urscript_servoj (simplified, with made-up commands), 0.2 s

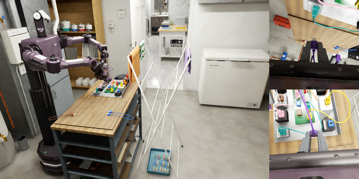R joints 81 23 -90 80 -50 7 -122, 567 79 183, 10 60 -79, 99 -5 9, 15. L joints 85 67 -98 104 -53 31 -128, 460 183 190, -5 -68 -73, 98 11 -17, 15. Torso joints 808. Base. Camera 1233 -1419 848, -23 87 -43, 97 24 -4
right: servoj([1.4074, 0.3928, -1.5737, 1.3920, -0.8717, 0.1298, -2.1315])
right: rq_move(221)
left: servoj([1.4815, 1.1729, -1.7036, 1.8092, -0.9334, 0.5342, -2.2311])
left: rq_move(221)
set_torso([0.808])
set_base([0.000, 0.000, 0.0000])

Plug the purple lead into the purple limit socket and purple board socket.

right: servoj([1.3734, 0.3600, -1.5420, 1.3117, -0.8425, 0.2079, -2.1249])
right: rq_move(255)
left: servoj([1.4980, 1.2009, -1.7320, 1.8031, -0.9373, 0.5579, -2.4657])
left: rq_move(255)
set_base([0.000, 0.000, 0.0003])
